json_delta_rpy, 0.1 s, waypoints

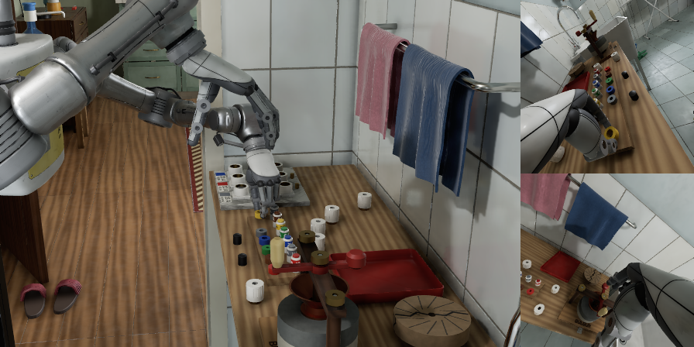R 536 -289 1168, 0 0 -100, 100 0 0, 104, tips 9 -10 133, 25 112 135, 7 113 135, -11 113 131. L 563 210 824, 0 0 -100, -43 90 0, 10, tips 16 -32 134, 17 -69 135, 7 -47 75, -11 -43 67. Base. Camera 625 -1321 1492, -4 94 -35, 100 4 0

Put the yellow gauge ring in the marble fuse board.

{"right": {"position": {"x": -0.4, "y": 0.5, "z": 0.4}, "rotation": {"roll": 0.0, "pitch": -0.1, "yaw": 0.0}}, "left": {"position": {"x": 2.2, "y": 6.7, "z": 39.5}, "rotation": {"roll": 0.1, "pitch": 0.0, "yaw": 0.2}, "grip": 0.00, "thumb": {"thumb_x": 0.7, "thumb_y": -10.5, "thumb_z": -2.4}, "index": {"index_x": 0.7, "index_y": 11.0, "index_z": -3.1}, "middle": {"middle_x": 0.0, "middle_y": 0.0, "middle_z": -3.0}, "ring": {"ring_x": 0.0, "ring_y": -1.0, "ring_z": -4.0}}, "base": {"forward": 0.1, "left": -1.0, "turn_left": 0.0}}
